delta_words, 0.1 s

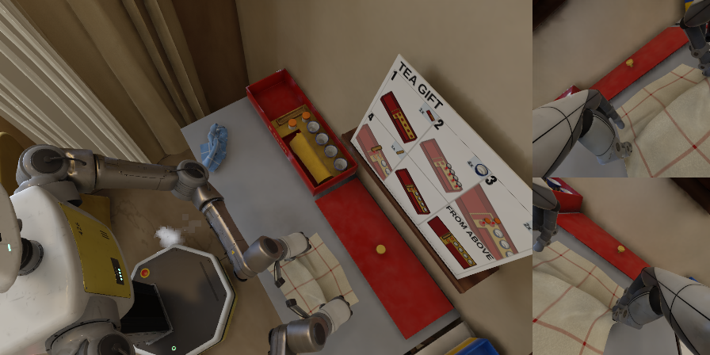R 131 1118 33, 0 100 0, 87 0 49, 0, tips 17 43 135, 23 53 135, 6 54 135, -12 52 132. L 34 1122 203, -1 100 -1, -88 -2 -48, 15, tips 15 -28 134, 17 -72 135, 7 -47 79, -11 -43 71. Base. Camera 1169, -6 92 39, 100 6 0

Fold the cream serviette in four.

R right 0t503523491i498486494m499495497r500500500 L open 2t500501500i499498501m500500501r500500501 B500500500
